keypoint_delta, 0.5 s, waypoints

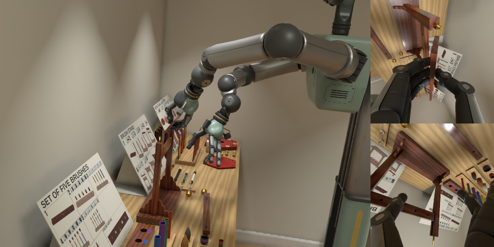R 93 485 1423, -47 87 -14, 55 16 -82, 100, tips 0 -60 145, 23 103 129, 0 58 147, -23 103 129. L -12 359 1379, -36 83 42, -87 -47 18, 2, tips 0 12 144, 23 -8 146, 0 -8 146, -23 -8 146. Base. Camera 743, 2 25 97, 100 -9 0

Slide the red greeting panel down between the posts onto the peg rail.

R500500500497500505502501497t500500500i500500500m500500500r500499500 L478515501507503501499499503t500478488i500514493m500514493r500514493 B500500500
